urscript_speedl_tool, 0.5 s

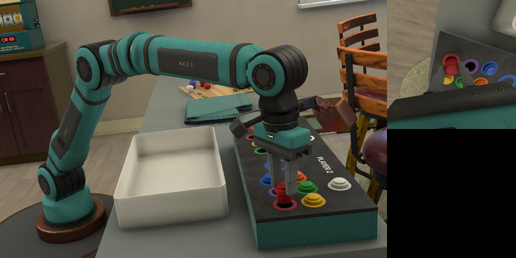R 130 382 736, 0 100 0, -49 0 87, 33. Base. Camera 1238, -4 32 95, 99 12 0

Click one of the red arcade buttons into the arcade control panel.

speedl(in_tool([0.000, -0.001, 0.053, 0.00, 0.00, 0.00]), a=5)
rq_move(255)
set_base([0.000, 0.000, 0.000])
